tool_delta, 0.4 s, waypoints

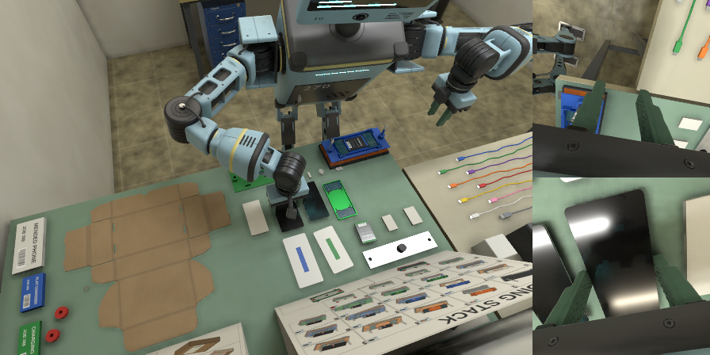R 58 848 417, 0 100 0, -95 0 -30, 71. L 516 695 644, 0 100 0, 28 0 -96, 36. Base. Camera 867, 0 85 52, 100 0 0

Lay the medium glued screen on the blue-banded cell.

R500500488499500501495 L501499500500501500500 B500500500
